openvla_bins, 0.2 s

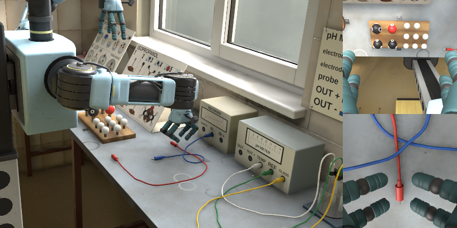R 28 100 1513, -6 93 35, -82 16 -56, 25, tips 19 -20 109, 19 21 109, -19 20 109, -19 -20 109. L -222 -301 1552, -6 93 36, 52 33 -79, 112, tips 19 66 131, 19 -66 131, -19 -66 131, -19 66 131. Base. Camera 663, 5 -93 -36

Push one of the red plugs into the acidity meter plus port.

128 132 129 128 127 128 57 128 128 128 128 128 128 128 128 128 128 128 128 128 128 128 128 128 128 255 128 128 128 128 128 128 128 128 128 128 128 128 128 128 128
